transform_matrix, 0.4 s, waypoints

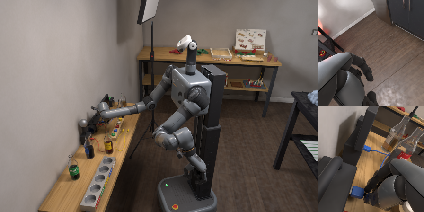R 591 -362 48, 18 -10 -98, -58 -81 -2, 0, tips 17 40 124, 24 58 125, 6 51 125, -13 40 67. L 258 582 250, 26 3 -96, 85 -49 22, 10, tips 17 -28 108, 26 -65 109, 6 -44 75, -13 -41 67. Base. Camera 630 1294 1084, -24 -84 -49, -96 28 1
right matrix: 0.792 -0.583 0.180 0.591 -0.575 -0.812 -0.100 -0.362 0.205 -0.024 -0.979 0.048; gripper: 0.000; thumb: 0.017 0.040 0.124; index: 0.024 0.058 0.125; middle: 0.006 0.051 0.125; ring: -0.013 0.040 0.067
left matrix: 0.461 0.847 0.264 0.258 0.874 -0.485 0.033 0.582 0.156 0.215 -0.964 0.250; gripper: 0.010; thumb: 0.017 -0.028 0.108; index: 0.026 -0.065 0.109; middle: 0.006 -0.044 0.075; ring: -0.013 -0.041 0.067
base: 0.000 0.000 0.000

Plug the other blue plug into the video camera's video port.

right matrix: 0.793 -0.582 0.180 0.594 -0.574 -0.813 -0.100 -0.363 0.205 -0.024 -0.979 0.048; thumb: 0.018 0.047 0.121; index: 0.024 0.053 0.124; middle: 0.006 0.046 0.123; ring: -0.013 0.040 0.064
left matrix: 0.461 0.847 0.264 0.258 0.874 -0.485 0.034 0.582 0.157 0.215 -0.964 0.250; middle: 0.006 -0.044 0.074
